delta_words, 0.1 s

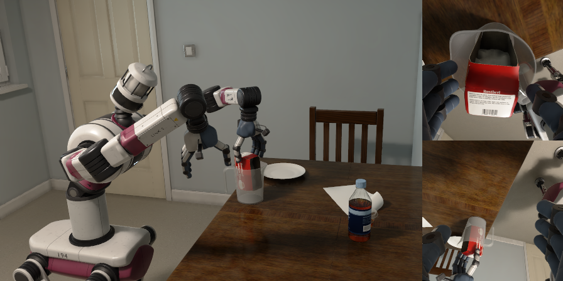R -38 446 1246, 12 91 41, -99 12 1, 99, tips 0 -59 145, 23 58 147, 0 58 147, -23 58 146. L 107 554 1632, -5 99 10, -77 3 -64, 79, tips 0 49 145, 23 -48 146, 0 -48 147, -23 -48 147. Camera 1488, -2 29 96, 100 6 0

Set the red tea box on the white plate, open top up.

R right 0 open 1t500500500i500500500m500501500r500500500 L right 1 down 10 tipaway 0 close 8t500495500i500506500m500505500r500505500
